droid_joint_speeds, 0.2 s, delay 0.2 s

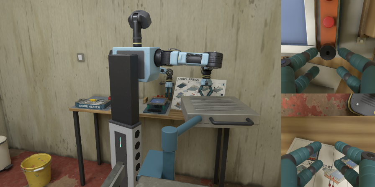R joints 84 82 -98 112 -96 77 100, 406 -381 1030, 0 0 -100, -35 94 0, 21, tips 19 -18 131, 19 18 131, -19 18 131, -19 -18 131. L joints 74 2 -96 53 -99 75 74, 533 2 947, -1 0 -100, 93 36 0, 32, tips 19 24 131, 19 -25 131, -19 -23 131, -19 24 131. Torso joints 845. Base. Camera -1067 -850 1426, 78 58 -25, 59 -81 -2

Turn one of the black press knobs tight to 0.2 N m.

[0.00, 0.00, 0.00, 0.00, 0.00, 0.00, 0.00, 0.82, 0.000, 0.000, 0.000, 0.000, 0.000, 0.000, 0.000, 0.000, 0.000, 0.000, 0.000, 0.000, -0.03, 0.07, 0.09, -0.01, -0.05, 0.03, 1.95, 0.71, 0.000, 0.000, 0.000, 0.000, 0.000, 0.000, 0.000, 0.000, 0.000, 0.000, 0.000, 0.000, 0.000, 0.000, 0.000, 0.00]
